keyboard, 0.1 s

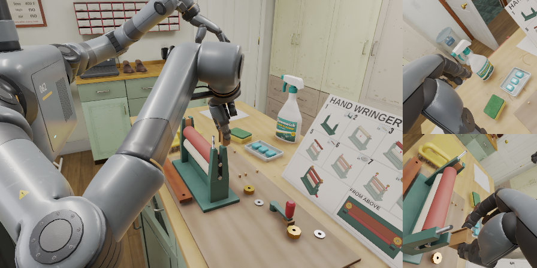R 52 269 598, 24 97 9, -13 -6 99, 9, tips 17 28 123, 25 62 124, 6 45 63, -13 42 57. L 28 135 950, 0 100 0, -98 0 -18, 96, tips 17 13 122, 29 -106 123, 6 -107 125, -18 -107 121. Base. Camera 503, -1 42 91, 100 2 0

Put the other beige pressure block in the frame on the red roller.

R> a3 r1 w1 x9
